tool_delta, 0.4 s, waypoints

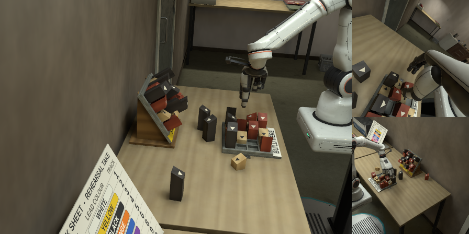R 336 657 1567, -2 100 1, 18 -1 98, 65, tips 21 23 177, 33 109 178, 9 110 178, -14 57 91, -31 56 82. Base. Camera 814, 3 44 90, 100 -6 0

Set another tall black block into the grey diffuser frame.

R659472512500498528499t500500500i500500500m500500500r500500502l500500502 B500500500
